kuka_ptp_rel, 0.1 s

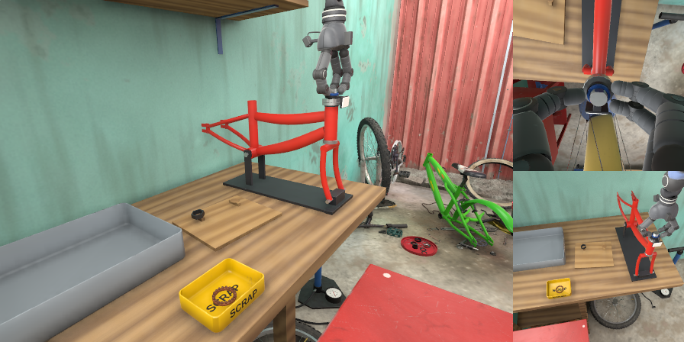R joints 123 35 -121 116 -70 19 -84, 687 -177 1107, 0 -1 -100, -32 -95 1, 35, tips 0 -30 158, 15 27 161, -15 28 160. Torso joints 745. Base. Camera 586 673 1169, 35 -88 -32, -93 -35 -4

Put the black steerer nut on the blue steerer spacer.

GRIP(44.8)
